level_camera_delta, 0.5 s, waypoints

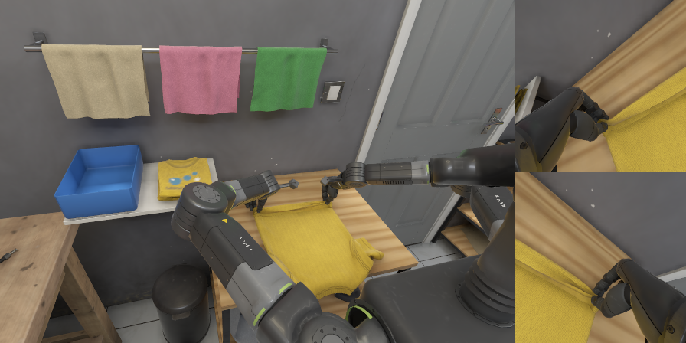R 321 697 810, 0 100 -1, -25 1 97, 0, tips 16 31 123, 20 46 124, 7 46 125, -12 47 122, -28 49 110. L 47 694 740, 0 100 0, 25 0 -97, 0, tips 14 -36 125, 23 -49 125, 4 -50 125, -12 -47 122, -27 -49 110. Base. Camera 731, 4 58 81, 100 -6 0

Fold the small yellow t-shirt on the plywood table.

R499501504500500500499t503527489i499485492m498492496r500501500l500500500 L499501503t505469486i496518492m501509496r500500500l500500500 B500500500
